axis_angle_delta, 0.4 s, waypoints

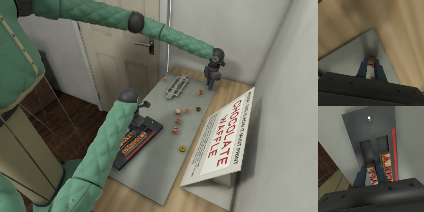R 556 -8 45, 0 0 -100, 81 -58 0, 28. L 982 405 34, 0 0 -100, 40 -92 0, 19. Base. Camera 697 -542 709, -3 74 -67, 100 5 1

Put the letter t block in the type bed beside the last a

right position: 0.3 -0.5 3.0; rotation: -0.17 0.04 -0.98 0.5
left position: -0.2 -0.2 3.4; gripper: 1.3
base: 0.0 0.0 0.0
